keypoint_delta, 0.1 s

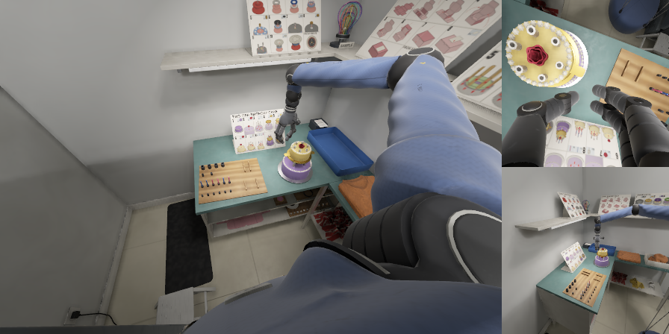R 204 635 831, -5 99 -9, -88 -9 -47, 20, tips 0 -22 177, 15 21 179, -15 20 178. Base. Camera 910, 0 73 68, 100 0 0

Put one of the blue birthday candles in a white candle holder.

R436506481503500501496499496t500500500i500500500m500500500 B500500500
